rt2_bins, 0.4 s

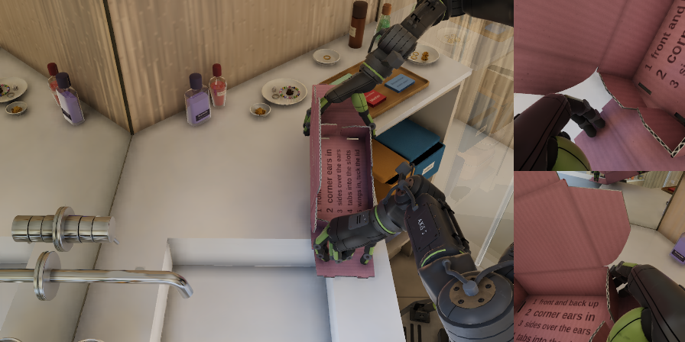R 444 -98 975, -5 46 -89, 99 11 0, 96, tips 11 -21 118, 21 121 115, 4 118 121, -12 109 120, -28 106 101. L 408 144 867, 1 0 -100, -100 0 -1, 60, tips 13 -8 124, 23 -85 126, 6 -81 125, -10 -40 63, -21 -39 57. Base. Camera 456 831 1715, 13 -72 -68, -98 -18 0

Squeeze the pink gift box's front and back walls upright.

0 123 161 158 72 121 129 0 129 127 127 128 129 128 129 130 128 128 128 128 127 126 129 128 128 128 128 128 128 136 128 131 128 128 126 128 128 126 128 128 128 125 128 128 127 128 128 128
